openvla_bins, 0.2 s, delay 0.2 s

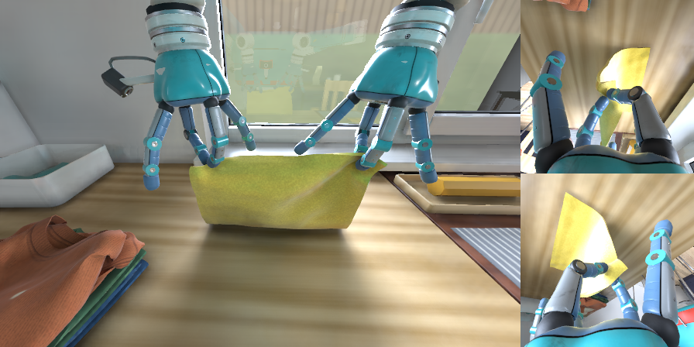R 134 -14 247, -16 91 38, -23 33 -91, 0, tips 0 -8 120, 82 0 120, 0 6 119, -82 0 120. L -70 -18 257, 11 90 42, -69 -24 68, 1, tips 0 8 120, 75 0 122, 0 -6 119, -75 0 121. Base. Head 0 30. Camera 274, 0 -87 -50

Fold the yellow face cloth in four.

128 140 125 126 128 128 0 128 128 128 128 128 128 128 128 128 128 128 128 128 140 125 127 128 129 0 128 128 128 128 128 128 128 128 128 128 128 128 128 128 128 128 128
